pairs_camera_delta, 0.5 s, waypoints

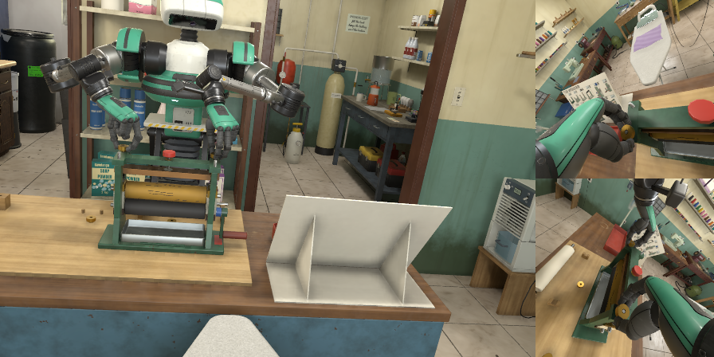R -393 -90 1247, -13 94 30, 99 16 -6, 20, tips 16 29 124, 23 63 125, 7 65 125, -10 41 57, -22 41 51. L -146 -70 1284, -13 94 30, -59 -32 74, 21, tips 14 -29 124, 24 -65 125, 6 -64 125, -10 -41 57, -22 -41 51. Base. Camera 630, 12 -94 -31

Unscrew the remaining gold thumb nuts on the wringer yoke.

R: position x=+0 y=+2 z=-1 rotation rx=-2.0 ry=+14.4 rz=+4.3 grip=+9 thumb thumb_x=+0 thumb_y=-5 thumb_z=+0 index index_x=+1 index_y=+6 index_z=+0 middle middle_x=+0 middle_y=+5 middle_z=+0 ring ring_x=+0 ring_y=-1 ring_z=+1 little little_x=+1 little_y=-1 little_z=+1 | L: position x=+0 y=+0 z=-1 rotation rx=-1.7 ry=+14.9 rz=+4.2 grip=+9 thumb thumb_x=+0 thumb_y=+5 thumb_z=+0 index index_x=+0 index_y=-6 index_z=+0 middle middle_x=+0 middle_y=-6 middle_z=+0 ring ring_x=+0 ring_y=+1 ring_z=+1 little little_x=+0 little_y=+1 little_z=+1 | base forward=+0 left=+0 turn_left=+0.0
